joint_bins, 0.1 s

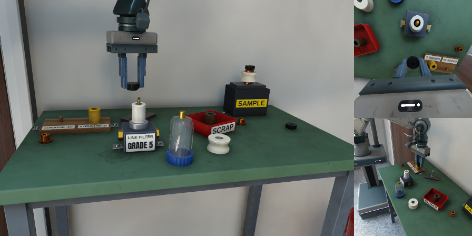R joints -23 48 29 61 -22 76 -63, 575 386 130, 0 -1 -100, -93 -37 0, 32. Torso joints 473. Camera 605 -289 266, 12 94 -32, 99 -11 5

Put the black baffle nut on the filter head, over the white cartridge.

137 126 136 132 123 129 88 0 128
